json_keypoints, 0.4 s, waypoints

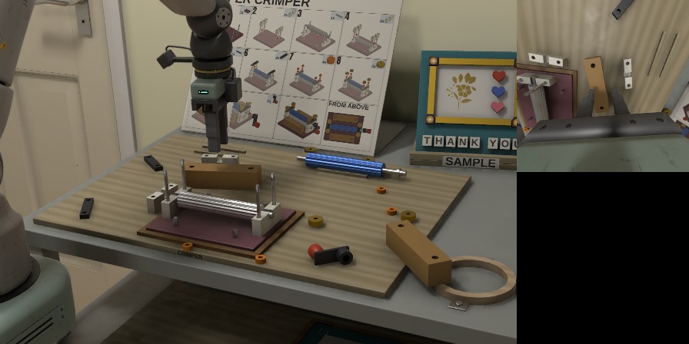R 543 -79 91, -1 0 -100, 98 22 -1, 31. Camera -659 -831 611, 81 45 -38, 47 -88 -5
{"arm": {"points": [544.1, -78.5, 210.8, 518.4, -84.1, 91.0, 568.5, -72.9, 90.7]}}

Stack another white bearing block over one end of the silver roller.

{"arm": {"points": [595.8, -48.1, 193.9, 571.1, -55.6, 74.0, 620.3, -40.8, 73.9]}}
